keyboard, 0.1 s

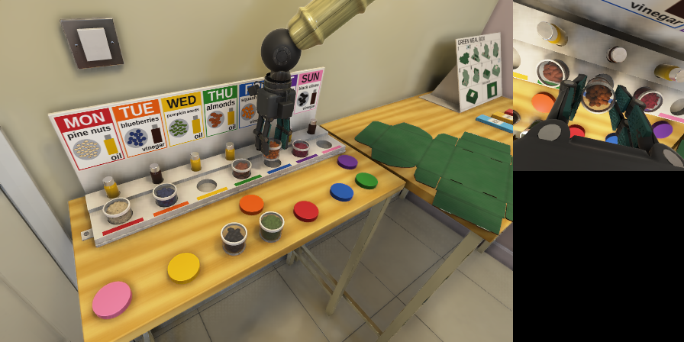R 59 376 604, 0 100 -1, 84 1 54, 50. Base. Camera 1328, 3 62 79, 100 -5 0

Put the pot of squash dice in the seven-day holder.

> d2 f5 w1 x4
